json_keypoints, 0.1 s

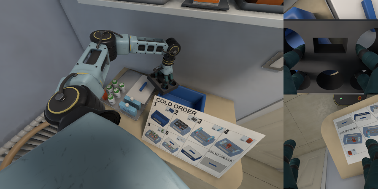R 353 -259 388, 0 0 -100, 0 100 0, 112, tips 19 -66 131, 19 66 131, -19 66 131, -19 -66 131. L 519 283 174, -3 1 -100, 23 97 0, 70, tips 20 42 131, 19 -44 131, -19 -44 131, -19 43 131. Base. Head 46 53. Camera 105 53 623, 42 43 -80, 72 -70 0
{"right": {"points": [353.6, -258.9, 508.2, 353.4, -325.0, 388.3, 353.4, -193.3, 388.1], "thumb": [18.6, -65.9, 131.2], "index": [18.6, 65.7, 131.2], "middle": [-18.6, 65.7, 131.2], "ring": [-18.6, -65.7, 131.2]}, "left": {"points": [522.6, 281.8, 294.0, 529.2, 327.1, 174.3, 508.2, 239.3, 173.9], "thumb": [20.4, 42.1, 130.5], "index": [18.6, -44.4, 131.2], "middle": [-18.6, -44.0, 131.3], "ring": [-18.6, 42.9, 131.1]}, "base": [0.0, 0.0, 0.000], "head": [0.801, 0.924]}

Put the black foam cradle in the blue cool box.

{"right": {"points": [353.6, -259.1, 508.2, 353.3, -325.1, 388.2, 353.4, -193.4, 388.1]}, "left": {"points": [535.8, 215.6, 294.3, 531.2, 252.7, 174.3, 530.6, 177.9, 174.5], "thumb": [18.8, 19.0, 126.9], "index": [20.6, -6.4, 124.2], "middle": [-16.6, -6.0, 123.3], "ring": [-16.6, 4.9, 122.1]}, "base": [-0.2, 0.0, 0.000], "head": [0.800, 0.923]}
